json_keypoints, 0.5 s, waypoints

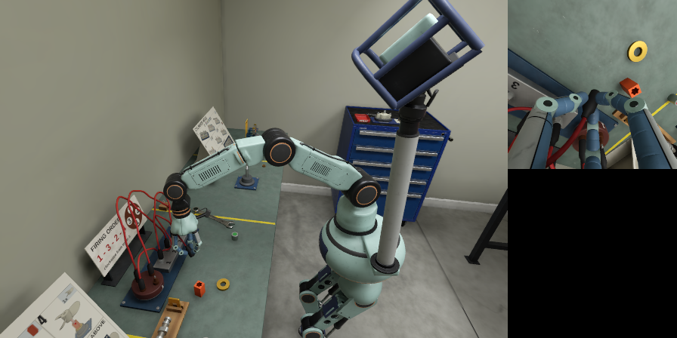R 578 206 104, -12 11 -99, -14 98 13, 14, tips 0 -16 146, 12 6 145, -13 9 146. Base. Camera 310 907 857, 6 -86 -50, -100 -8 2
{"arm": {"points": [592.3, 192.2, 222.3, 580.8, 189.1, 101.7, 575.9, 222.7, 106.2], "thumb": [0.0, -15.6, 145.8], "index": [12.1, 6.5, 145.1], "middle": [-13.5, 8.7, 146.0]}, "base": [0.0, 0.0, 0.000]}

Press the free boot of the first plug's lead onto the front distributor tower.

{"arm": {"points": [590.7, 256.2, 241.4, 620.1, 246.5, 125.1, 614.9, 265.7, 123.9], "thumb": [0.0, 0.8, 136.9], "index": [-4.0, -2.7, 135.1], "middle": [3.9, -6.1, 133.5]}, "base": [0.2, 0.0, 0.000]}
